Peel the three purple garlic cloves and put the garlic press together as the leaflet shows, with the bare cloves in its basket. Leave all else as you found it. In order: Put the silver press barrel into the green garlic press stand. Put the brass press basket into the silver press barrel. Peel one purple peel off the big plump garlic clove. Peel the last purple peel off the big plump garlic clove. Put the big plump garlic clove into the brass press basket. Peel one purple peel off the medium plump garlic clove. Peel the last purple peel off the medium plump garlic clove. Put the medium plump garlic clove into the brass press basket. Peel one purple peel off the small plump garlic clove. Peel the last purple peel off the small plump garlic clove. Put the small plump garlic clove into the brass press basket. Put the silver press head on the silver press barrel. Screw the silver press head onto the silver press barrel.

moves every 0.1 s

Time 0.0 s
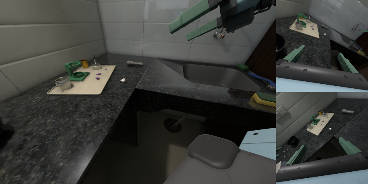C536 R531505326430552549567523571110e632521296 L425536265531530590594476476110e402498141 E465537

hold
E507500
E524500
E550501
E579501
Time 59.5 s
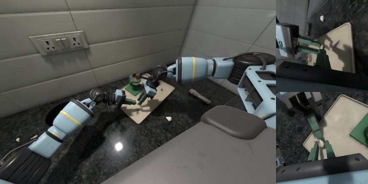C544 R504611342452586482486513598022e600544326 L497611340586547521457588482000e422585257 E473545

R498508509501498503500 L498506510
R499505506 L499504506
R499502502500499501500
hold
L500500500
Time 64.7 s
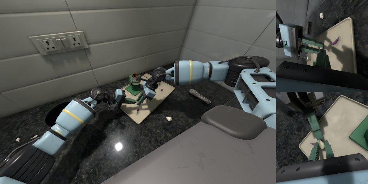C544 R503615344449584481484512598019e599547326 L496612343586547521457588482000e424584259 E473545

R500500500
hold
R501500500
hold
hold
R500500500500500500490
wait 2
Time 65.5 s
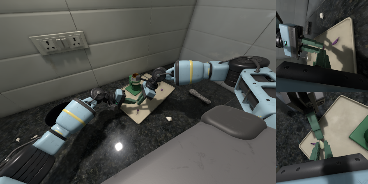C544 R503615344449584481484512598015e599547326 L497612343586547521457588482000e425584259 E473545

hold
hold
R500500500500500499504
hold
R500501500500500500500
hold
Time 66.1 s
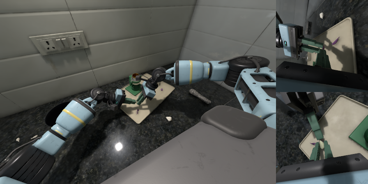C544 R503615344450584481484512598015e599547326 L497612343586547521457588482000e425584259 E473545

hold
R500500500
hold
hold
R500500500500500500490
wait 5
R500500500
R501499500
R502498501
R502497501
R502497501
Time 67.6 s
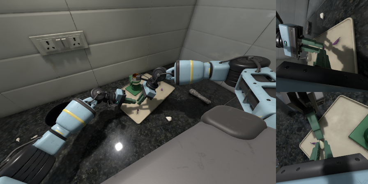C544 R503614344450584481484512598015e599547326 L497612343586546521457588482000e425584259 E473545

hold
hold
R500499500500500500510
R499500500500500500505
R498501500
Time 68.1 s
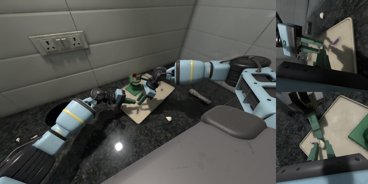C544 R503614344450584481484512598020e599547326 L497612343586546521457588482000e425584259 E473545

R498502500
R499502500
hold
hold
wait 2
R500500500500500500490
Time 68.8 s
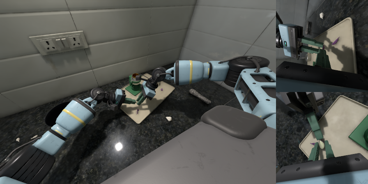C544 R503615344450584481484512598020e599547326 L497612343586547521457588482000e425584259 E473545

hold
hold
hold
hold
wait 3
R500501499500500500512
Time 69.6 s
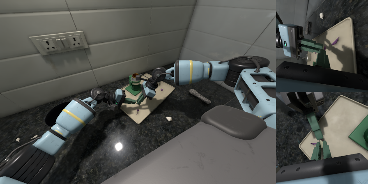C544 R503615344450584481484512598009e599547326 L497612343586547521456588482000e425584259 E473545

hold
R500500500
hold
hold
R500500500
hold
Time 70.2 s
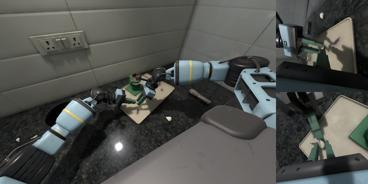C544 R503615344450584481484512598021e599547326 L497612343586547521457588482000e425584259 E473545

hold
R500500500507498500500
R500500501513495500493
R500499500510496500500
R500500500
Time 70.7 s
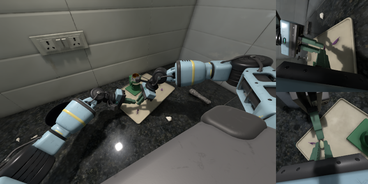C544 R503615344450586489479500598014e600546326 L497612343586547521457588482000e425584259 E473545

hold
hold
hold
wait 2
R499501500
R499502500
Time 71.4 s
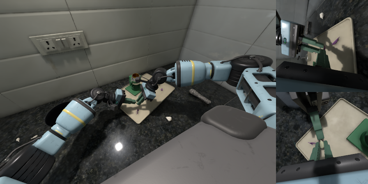C544 R503615344450586489479500598014e600546326 L496612343586547521457588482000e425584259 E473545

R499502500
R499502500
R499502500
hold
hold
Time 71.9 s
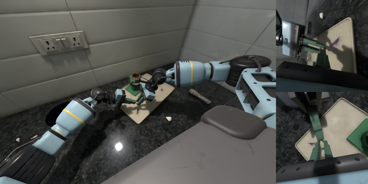C544 R502616344450586489479500598014e599546326 L496612343586547521456588482000e425584259 E473545

hold
R501499500500500500506
R501498500
R501498500
Re500496500
hold
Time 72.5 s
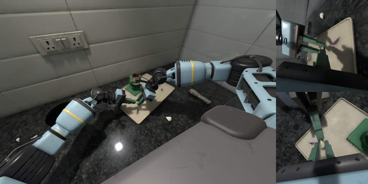C544 R503615344450586489479500598020e600546326 L496612343586547521456588482000e425584259 E473545

hold
hold
R500500500500500501496
hold
R500500500500500500500
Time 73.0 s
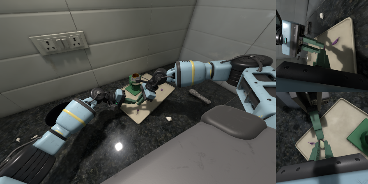C544 R503616344450586489479500598016e600546326 L497613343586547521457588482000e425584259 E473545

hold
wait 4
R499500500
R499501500
R499501500
R499501500
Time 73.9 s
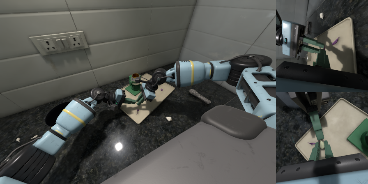C544 R503616344450586489479500598016e599546326 L496613343586547521457588482000e425584259 E473545

hold
hold
R500501500500500500493
hold
hold
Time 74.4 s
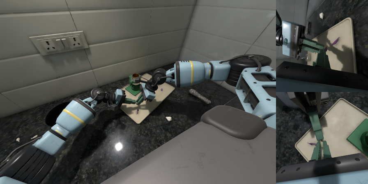C544 R502616344450586489479500598009e599546326 L496613343586547521456588482000e425584259 E473545

hold
hold
hold
R500500500
hold
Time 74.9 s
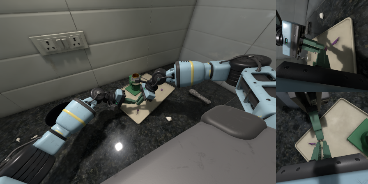C544 R502616344450586489479500598009e599546326 L496613343586547521456588482000e425584259 E473545

hold
R500500500500500500513
R500500500500500499500
R502501500
R503500500
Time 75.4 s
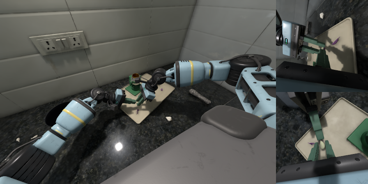C544 R503616344451586489479500598022e599546326 L497612343586547521456588482000e425584259 E473545

hold
hold
hold
R500502501501498500500
R500504501502496501478
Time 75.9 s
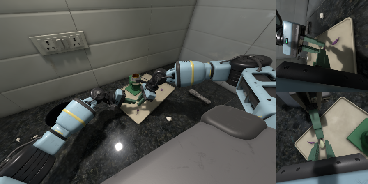C544 R503617344451586489477499597022e600546326 L497612343586547521457588482000e425584259 E473545

R500504501502496501500
hold
hold
R500500499
hold
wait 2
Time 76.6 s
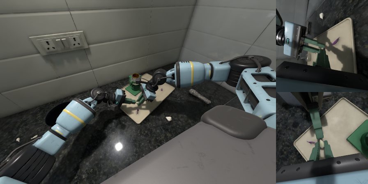C544 R503617344450586489475498597016e600546326 L497613343586547521456588482000e425584259 E473545

L500499501500499500510
L501498501500499500513
L500498501
L501497500
L500497500
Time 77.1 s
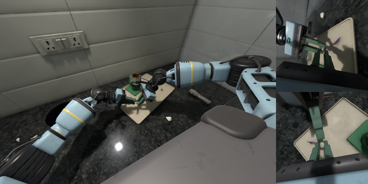C544 R503617344450586489475498597016e600546326 L497612343586547521456588481013e424584259 E473545

R500501500 L498497499
L496497499
L495497499
hold
hold
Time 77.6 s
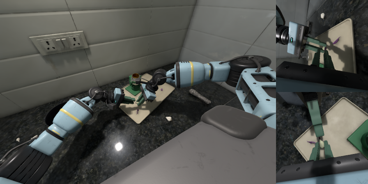C544 R503617344450586489475498597016e600546326 L495610343586547521457588481013e423583258 E473545

hold
R500497500 L502502499
R500494500 L503504499
R500493500 L503504500
R500494500 L501503500
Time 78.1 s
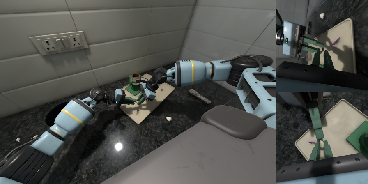C544 R503615344450586489475498597016e600546326 L496612342586547521457588481013e423584258 E473545

R500496500
hold
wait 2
L500501500
L500503500
hold
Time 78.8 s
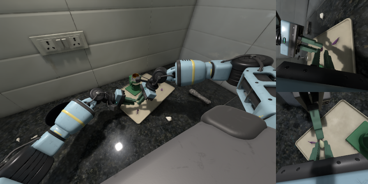C544 R503614344451586489475498597016e600545326 L496612342586547521457588481013e424584258 E473545

L501502500
L502502500
L502502500
hold
L501501501
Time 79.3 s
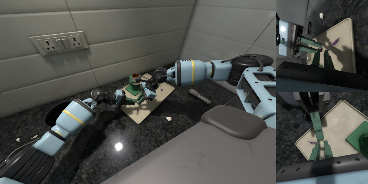C544 R503614344450586489475498597016e600545326 L497613342586547521457588481013e424585258 E473545

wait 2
L502501500
hold
L503502500
L504503500
L505503500
L505503500
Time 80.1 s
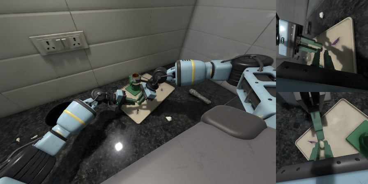C544 R504615344451587489475498597016e600545326 L497613343586546522457588481013e425585258 E473545

hold
hold
L505503500
L506504500
L507504500
L507504500
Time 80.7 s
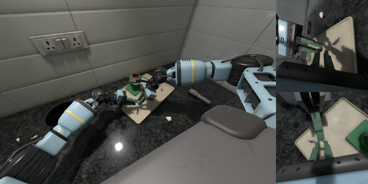C544 R504615345452587489475498597016e600545326 L498614343586546522457588481013e426585259 E473545

L507504500
hold
hold
hold
hold
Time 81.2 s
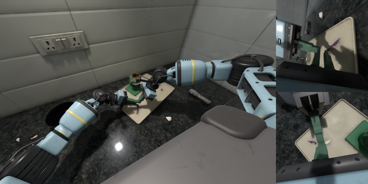C544 R504615345451587490475498597000e600545326 L499615343586547521457588481013e426585259 E473545

hold
R500500500500500500500 L500500500
hold
hold
hold
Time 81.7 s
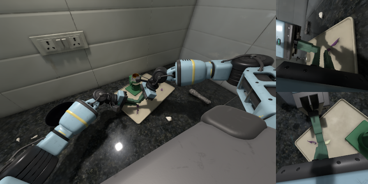C544 R504615345451587490475497597000e600545326 L499615343586547521457588481013e426585259 E473545

hold
L493496498
R500500500500501500510 L484491496
R500497500500504500500 L475487492
R499495501499509500513 L471485487
